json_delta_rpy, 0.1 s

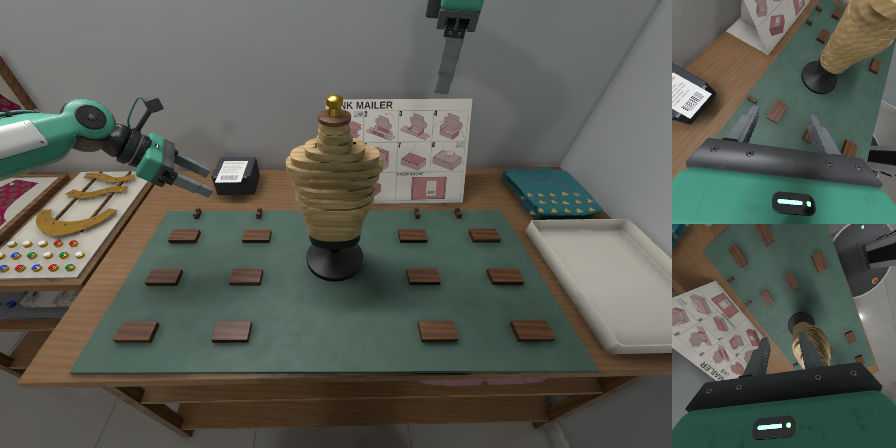R 620 -165 1241, 1 0 -100, -93 37 0, 42. L 662 288 1018, 24 -66 -71, -93 -37 4, 72. Base. Head 0 44. Camera 138 2 1397, 72 0 -70, 0 -100 0

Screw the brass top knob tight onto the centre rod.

{"done": true}
